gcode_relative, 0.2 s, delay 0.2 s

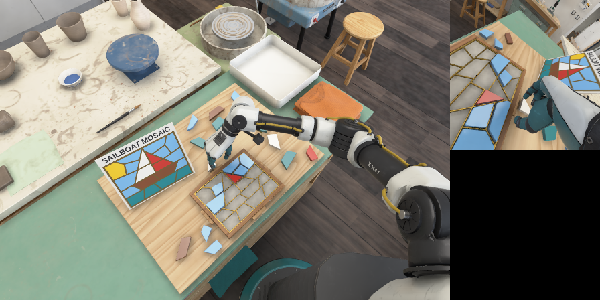R 418 -457 66, 1 2 -100, 70 71 3, 27, tips 15 18 125, 15 75 126, 6 44 74, -10 39 65, -21 40 58. Base. Camera 330 -31 924, 8 -48 -87, -99 -13 -1

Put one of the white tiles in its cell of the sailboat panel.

G91 G1 X6.8 Y-1.8 Z0.0 A-0.2 B0.0 C-3.0 S26.2
